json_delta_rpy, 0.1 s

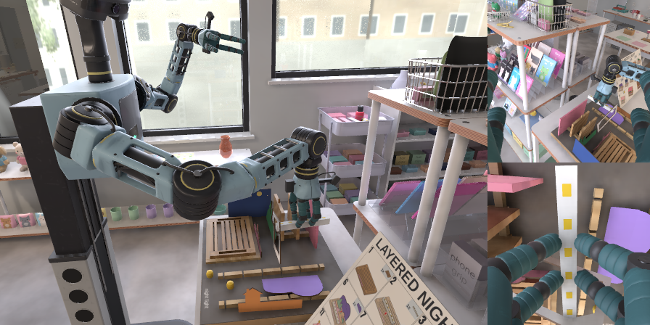R 573 -199 161, 0 0 -100, 7 -100 0, 9, tips 19 -13 130, 19 12 130, -19 12 130, -19 -12 130. L 416 267 584, 67 -72 -19, -71 -70 10, 112, tips 19 66 131, 19 -66 131, -19 -66 131, -19 66 131. Base. Camera 352 -891 637, 8 92 -39, 99 -10 -2

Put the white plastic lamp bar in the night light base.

{"right": {"grip": 0.00}}
